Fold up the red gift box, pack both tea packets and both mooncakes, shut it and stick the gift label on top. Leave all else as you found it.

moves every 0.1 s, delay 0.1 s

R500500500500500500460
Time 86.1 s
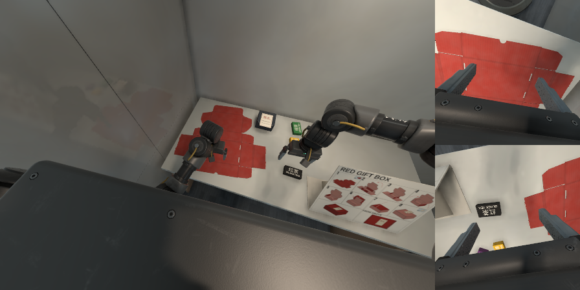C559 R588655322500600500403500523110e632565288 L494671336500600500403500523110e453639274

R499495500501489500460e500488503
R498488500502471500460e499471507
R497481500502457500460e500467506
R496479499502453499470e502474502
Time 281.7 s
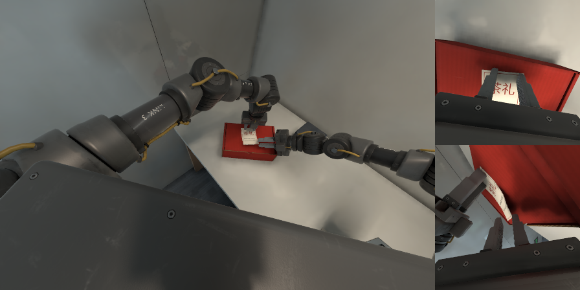C559 R550646343420551533531581450018e638578277 L542655369502598518600500491036e492560331

R492503483509509496500
R483507480511511495500
R483506480511512496500
R483506480512513496500
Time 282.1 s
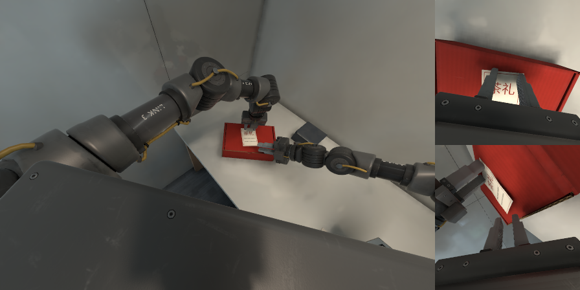C559 R547647336428550548530585457018e641580271 L542654369502598518600500491036e492560331

R484508480511513495500
R486514483510511495500
R489521488508509497500
R494529499505506498500
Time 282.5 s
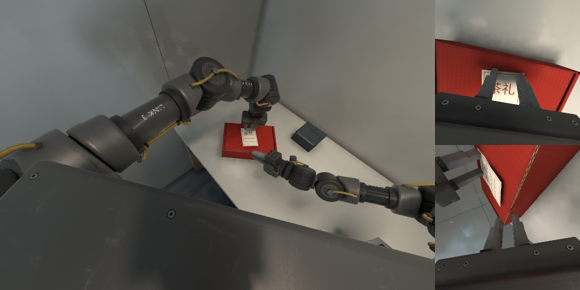C559 R541651328440545566529589465018e639593263 L542654369502598518600500491036e492560331

R498531508e485519501 L499504499
R500521509 L498505488
L497505476
L496506467
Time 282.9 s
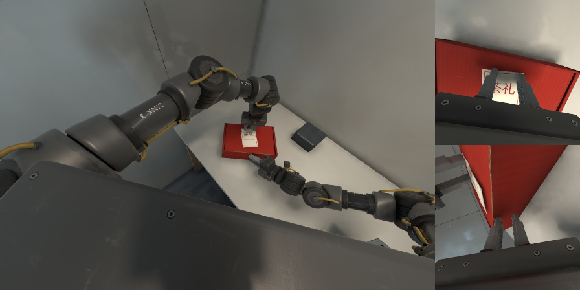C559 R540661329443544569528590467019e633602261 L542655366502598519600500491036e491559331

R501500500500500500500 L496506464
R501500502 L497506464
L497506465
L497506463
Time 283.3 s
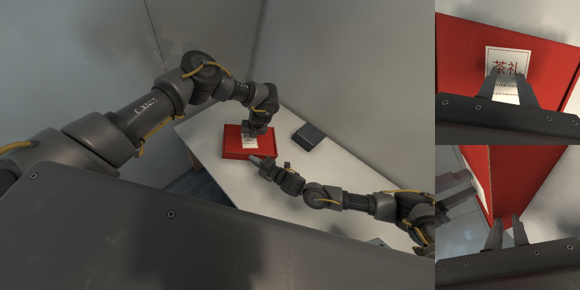C559 R540661328443544569528590467018e633602261 L541655355502598520600500491036e487558335

R501499502500500500540 L496504466497500500540
R509489496500500500540 L496490476498500500540
R517478490500501500540 L495473490498500500540
R523472487500501500540 L489461504499499500540
